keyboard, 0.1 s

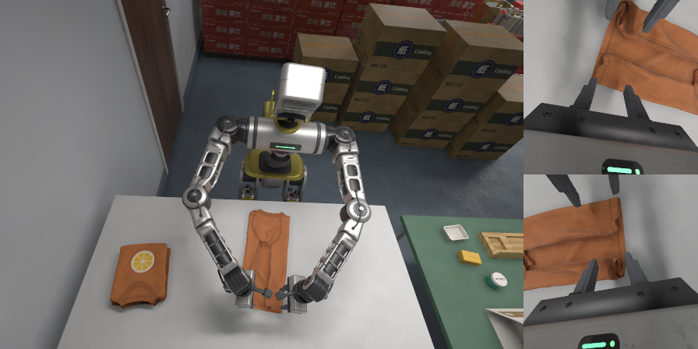R 68 1022 254, 30 95 3, -8 6 -100, 47. L 178 1024 246, -31 95 7, 3 -7 100, 49. Base. Camera 1892, 8 78 62, 100 -10 0

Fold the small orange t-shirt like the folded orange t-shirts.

R> a3 f3 s2 e1 L> a3 f3 s4 q1 j1
